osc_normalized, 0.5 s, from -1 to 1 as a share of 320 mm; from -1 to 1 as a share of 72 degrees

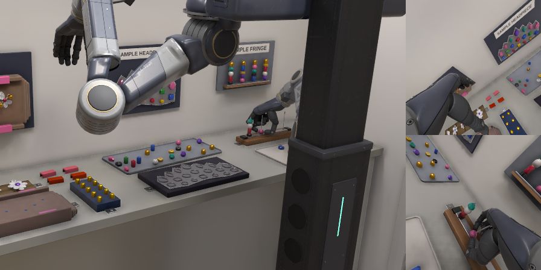R 455 -297 842, 4 3 -100, 85 53 5, 11, tips 17 28 106, 18 64 108, 6 44 64, -10 43 57, -22 41 52. L 355 402 1149, 0 0 -100, -100 0 0, 96, tips 15 12 123, 21 -106 124, 4 -106 125, -13 -107 122, -28 -104 102. Base. Camera -941 947 1434, 77 -55 -31, -57 -82 6

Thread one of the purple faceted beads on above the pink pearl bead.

[-0.001, 0.001, 0.099, 0.000, 0.000, 0.000, 0.70, 0.000, 0.000, 0.000, -0.002, 0.004, -0.001, 0.000, -0.002, 0.020, 0.000, -0.010, 0.020, -0.001, -0.001, 0.008, 0.000, 0.000, 0.000, 0.000, 0.000, 0.000, -1.00, 0.000, 0.000, 0.000, 0.000, 0.000, 0.000, 0.000, 0.000, 0.000, 0.000, 0.000, 0.000, 0.000, 0.000, 0.000, 0.000, 0.000, 0.000]
